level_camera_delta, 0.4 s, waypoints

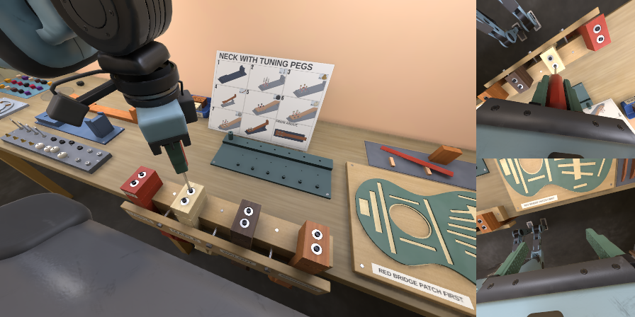R 403 145 -38, 0 100 0, 94 0 -34, 110. L -106 227 202, -1 100 0, -43 -1 90, 26. Base. Head 20 48. Camera 447, 0 74 67, 100 0 0

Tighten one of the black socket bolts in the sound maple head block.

R500500500 L501499499501402500474 B500500500 E500500
